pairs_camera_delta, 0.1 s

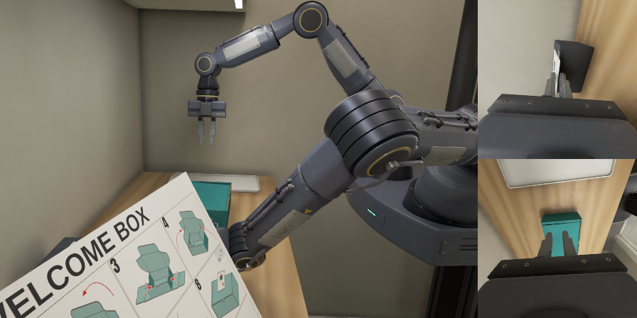R -98 -54 1077, -4 99 12, 100 4 -2, 20. L -209 175 658, -100 7 1, 7 96 26, 8. Base. Camera 1222, 4 -97 -26

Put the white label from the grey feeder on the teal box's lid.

R: position x=+0 y=+0 z=+0 | L: position x=+0 y=+0 z=+0 rotation rx=+0.0 ry=-0.1 rz=+0.0 grip=-7 | base forward=+0 left=+0 turn_left=+0.0
